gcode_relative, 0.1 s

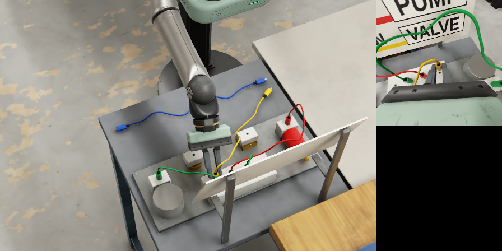R 787 -342 113, 72 -14 -68, -19 -98 0, 14. Camera 1526 -732 1566, -52 22 -83, 40 92 0

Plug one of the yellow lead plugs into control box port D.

G91 G1 X-0.9 Y0.4 Z-1.7 A0.0 B0.0 C0.0 S0.5
